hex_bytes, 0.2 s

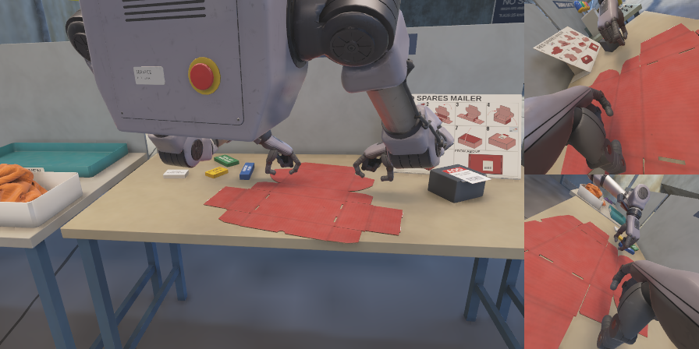R 321 445 1060, -7 100 6, -85 -9 51, 28, tips 15 17 109, 24 77 111, 5 43 74, -11 40 66, -27 37 59. L 50 464 1177, 0 100 0, -99 0 -17, 27, tips 15 -18 109, 23 -75 111, 5 -44 74, -11 -40 65, -27 -38 59. Base. Camera 520, -1 37 93, 100 4 0

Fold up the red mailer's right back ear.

7A38437FE7D87FA969B298047EB7F57FE8047E98008008188008008178017FE8167FB7D892C7FC7FC86EBC47FE8268027FF7EC7FB80080581780080A8097FF7F980D800800800
